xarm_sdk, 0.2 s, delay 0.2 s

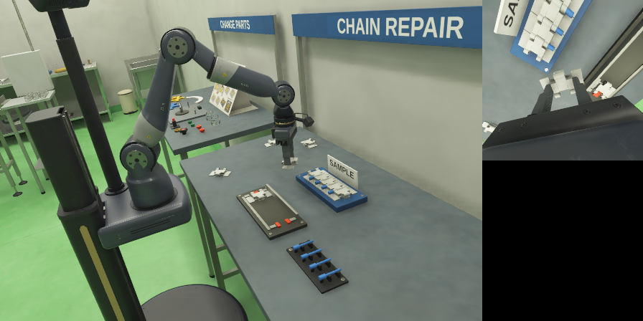R 516 -144 108, 0 0 -100, -65 -76 0, 41. Base. Camera 58 -1118 614, 26 87 -41, 92 -35 -15
arm.set_servo_cartesian([515.7, -144.4, 107.9, 179.8, 0.0, -40.6])
arm.set_gripper_position(316)
base.move(0.0, 0.0, 0.0)

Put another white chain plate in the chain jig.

arm.set_servo_cartesian([413.1, -199.4, 100.4, 179.8, 0.0, -80.8])
arm.set_gripper_position(239)
